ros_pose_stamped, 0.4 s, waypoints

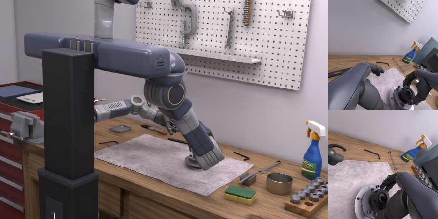R 486 -101 81, 0 0 -100, 72 -70 0, 49, tips 14 14 125, 23 78 125, 6 77 125, -9 40 58, -22 40 52. L 525 21 117, -27 -84 -47, -95 30 0, 93, tips 15 7 124, 24 -101 125, 7 -101 125, -10 -40 66, -22 -39 59. Base. Camera -932 -956 677, 78 57 -26, 60 -80 4
right_pose: {position: {x: 0.4860, y: -0.1009, z: 0.0806}, orientation: {x: 0.921, y: 0.389, z: 0.000, w: 0.001}}
right_gripper: {position: 0.0486}
right_thumb: {thumb_x: 0.0142, thumb_y: 0.0139, thumb_z: 0.1245}
right_index: {index_x: 0.0233, index_y: 0.0780, index_z: 0.1254}
right_middle: {middle_x: 0.0056, middle_y: 0.0771, middle_z: 0.1254}
right_ring: {ring_x: -0.0092, ring_y: 0.0402, ring_z: 0.0579}
right_little: {little_x: -0.0220, little_y: 0.0403, little_z: 0.0522}
left_pose: {position: {x: 0.5249, y: 0.0213, z: 0.1173}, orientation: {x: 0.506, y: -0.691, z: 0.305, w: 0.417}}
left_gripper: {position: 0.0933}
left_thumb: {thumb_x: 0.0152, thumb_y: 0.0071, thumb_z: 0.1243}
left_index: {index_x: 0.0240, index_y: -0.1011, index_z: 0.1254}
left_middle: {middle_x: 0.0067, middle_y: -0.1011, middle_z: 0.1251}
left_ring: {ring_x: -0.0101, ring_y: -0.0401, ring_z: 0.0659}
left_little: {little_x: -0.0216, little_y: -0.0387, little_z: 0.0595}
base: {forward: 0.0000, left: 0.0000, turn_left: 0.000}

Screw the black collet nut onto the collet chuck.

right_pose: {position: {x: 0.4854, y: -0.1020, z: 0.0811}, orientation: {x: 0.923, y: 0.384, z: -0.001, w: 0.001}}
right_gripper: {position: 0.0537}
right_thumb: {thumb_x: 0.0154, thumb_y: 0.0122, thumb_z: 0.1245}
right_index: {index_x: 0.0233, index_y: 0.0816, index_z: 0.1255}
right_middle: {middle_x: 0.0066, middle_y: 0.0807, middle_z: 0.1254}
right_ring: {ring_x: -0.0094, ring_y: 0.0391, ring_z: 0.0626}
right_little: {little_x: -0.0207, little_y: 0.0389, little_z: 0.0578}
left_pose: {position: {x: 0.5241, y: 0.0204, z: 0.1176}, orientation: {x: 0.507, y: -0.691, z: 0.304, w: 0.416}}
left_thumb: {thumb_x: 0.0153, thumb_y: 0.0068, thumb_z: 0.1243}
left_middle: {middle_x: 0.0066, middle_y: -0.1013, middle_z: 0.1251}
left_ring: {ring_x: -0.0101, ring_y: -0.0402, ring_z: 0.0660}
left_little: {little_x: -0.0213, little_y: -0.0386, little_z: 0.0594}
base: {forward: 0.0001, left: 0.0000, turn_left: 0.000}
